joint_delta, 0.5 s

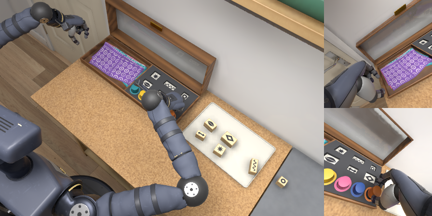R joints 108 48 -92 109 -111 88 -104, 562 -208 82, 0 0 -100, 96 -26 0, 24, tips 15 26 124, 24 64 126, 6 66 125, -10 43 56, -22 42 51. L joints 112 55 -84 93 87 -79 36, 589 273 168, -1 -9 -100, -100 9 0, 19, tips 15 -23 124, 15 -70 126, 6 -43 74, -10 -41 66, -21 -39 60. Torso joints 460. Base. Camera 55 -492 1081, 43 27 -86, 57 -82 2

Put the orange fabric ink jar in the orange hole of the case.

R493503497503493495503485t502517495i498491497m500494498r500500500l501499501 L500500500500500500500499t500499500i500500500m500500500r500500500l500500500 B500500500
